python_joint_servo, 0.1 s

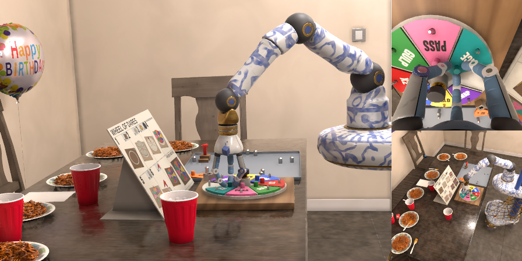R joints -40 52 -9 84 10 44 57, 508 306 820, 1 0 -100, 87 -49 1, 23, tips 0 -20 146, 17 10 147, -17 10 147. Torso joints 539. Base. Camera 304 2194 1292, 16 -97 -16, -99 -15 -5
arm.servo_j([-0.699, 0.914, -0.153, 1.460, 0.170, 0.772, 0.999])
arm.gripper.move(0.023)
arm.move_thumb(0.000, -0.020, 0.146)
arm.move_index(0.017, 0.010, 0.147)
arm.move_middle(-0.017, 0.010, 0.147)
torso.move(0.539)
base.move(0.000, 0.000, 0.000)

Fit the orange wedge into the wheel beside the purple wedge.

arm.servo_j([-0.701, 0.904, -0.154, 1.460, 0.169, 0.782, 1.000])
arm.move_thumb(0.000, -0.019, 0.146)
